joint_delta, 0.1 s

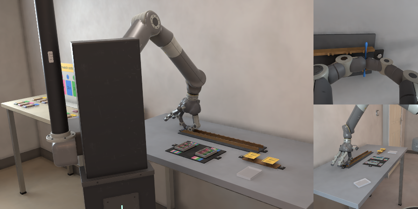R joints 43 51 -17 91 27 53 -127, 467 -458 20, 23 12 -97, 85 46 26, 0, tips 0 -11 157, 30 120 160, 0 7 159, -30 119 162. Torso joints 756. Base. Camera -1118 135 580, 93 -26 -24, -28 -96 -5

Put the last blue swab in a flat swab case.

R499498499500498502501500t500503499i500492505m500496498r500492506 B500500500
